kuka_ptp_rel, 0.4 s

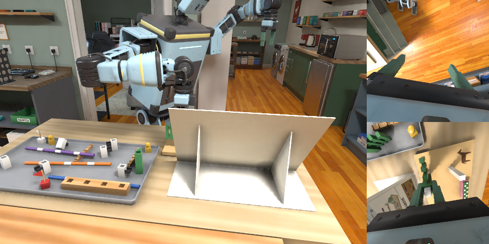R joints 93 70 -74 119 86 -94 13, 405 -348 989, 0 -1 -100, -57 82 0, 22. L joints 20 119 18 109 124 -97 25, 347 430 1230, 0 0 -100, 0 100 0, 110. Torso joints 471. Base. Camera 943 -937 1339, -62 68 -40, 74 67 1

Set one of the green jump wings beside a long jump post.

R: PTP_REL {A1 -1.05, A2 -0.03, A3 -4.63, A4 -0.30, A5 -3.55, A6 4.88, A7 0.22}
R: GRIP(0.0)
L: PTP_REL {A1 0.29, A2 0.03, A3 0.08, A4 -0.07, A5 0.10, A6 -0.18, A7 -0.01}
SET_torso({t1 -1.1})
